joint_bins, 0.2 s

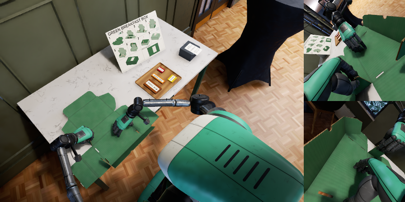R joints 44 38 -53 93 73 -59 -44, 486 -74 796, 9 0 -100, 20 98 1, 87, tips 14 -4 124, 22 98 125, 4 97 125, -13 98 122, -28 98 105. L joints 59 27 -49 66 87 -75 -79, 579 108 854, 17 -5 -98, 12 99 -3, 0, tips 15 -40 123, 22 -52 125, 5 -52 124, -13 -51 122, -27 -50 109. Torso joints 265. Base. Camera 97 207 1864, 31 -43 -85, -78 -62 3

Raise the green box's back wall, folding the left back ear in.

128 128 128 128 127 128 129 222 128 128 128 128 128 128 128 128 128 128 128 128 128 128 128 116 139 132 148 129 136 128 0 128 128 128 128 129 128 128 129 128 128 128 128 128 128 128 128 128 128 128
